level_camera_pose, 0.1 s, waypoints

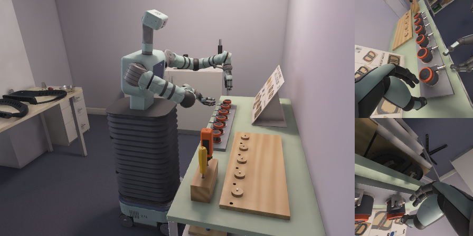R 210 593 1624, 97 2 -24, 14 77 63, 32, tips 13 18 104, 20 64 105, 5 60 106. L 310 521 1679, -3 99 14, -23 -14 96, 31, tips 13 -18 104, 20 -61 105, 6 -61 106. Base. Camera 661, -2 40 92, 100 5 0
R553648656597502476514577563032t500500500i500500500m500500500 L577630670497599514477486596031t500500500i500500500m500500500 B500500500

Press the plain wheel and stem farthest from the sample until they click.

R547634658597502476515576563032t500499500i501496501m500501500 L581620680496599516478484596032t499499500
